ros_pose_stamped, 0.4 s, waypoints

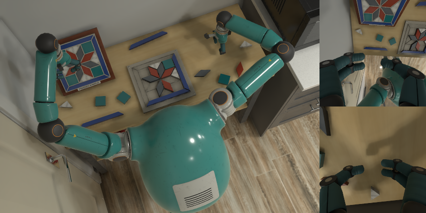R 447 -386 43, -1 1 -100, 99 -14 -1, 35, tips 0 -26 129, 12 25 131, -12 26 131. L 395 330 368, 1 0 -100, 0 -100 0, 32, tips 0 25 129, 12 -24 131, -12 -24 131. Base. Camera -371 125 1649, 36 -7 -93, -34 -94 -6
right_pose: {position: {x: 0.4466, y: -0.3859, z: 0.0431}, orientation: {x: -0.756, y: -0.654, z: -0.002, w: 0.006}}
right_gripper: {position: 0.0347}
right_thumb: {thumb_x: 0.0000, thumb_y: -0.0265, thumb_z: 0.1290}
right_index: {index_x: 0.0115, index_y: 0.0249, index_z: 0.1311}
right_middle: {middle_x: -0.0115, middle_y: 0.0257, middle_z: 0.1312}
left_pose: {position: {x: 0.3951, y: 0.3297, z: 0.3680}, orientation: {x: 1.000, y: 0.000, z: 0.003, w: 0.002}}
left_gripper: {position: 0.0322}
left_thumb: {thumb_x: 0.0000, thumb_y: 0.0253, thumb_z: 0.1294}
left_index: {index_x: 0.0115, index_y: -0.0240, index_z: 0.1307}
left_middle: {middle_x: -0.0115, middle_y: -0.0240, middle_z: 0.1307}
base: {forward: 0.0000, left: 0.0000, turn_left: 0.000}

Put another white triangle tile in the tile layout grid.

right_pose: {position: {x: 0.4335, y: -0.4944, z: 0.0344}, orientation: {x: -0.768, y: -0.640, z: -0.003, w: 0.005}}
right_gripper: {position: 0.0348}
right_thumb: {thumb_x: 0.0000, thumb_y: -0.0267, thumb_z: 0.1291}
right_index: {index_x: 0.0115, index_y: 0.0250, index_z: 0.1311}
right_middle: {middle_x: -0.0115, middle_y: 0.0260, middle_z: 0.1311}
left_pose: {position: {x: 0.3952, y: 0.3297, z: 0.3680}, orientation: {x: 1.000, y: 0.000, z: 0.002, w: 0.002}}
left_gripper: {position: 0.0320}
left_thumb: {thumb_x: 0.0000, thumb_y: 0.0253, thumb_z: 0.1296}
left_index: {index_x: 0.0115, index_y: -0.0239, index_z: 0.1308}
left_middle: {middle_x: -0.0115, middle_y: -0.0239, middle_z: 0.1308}
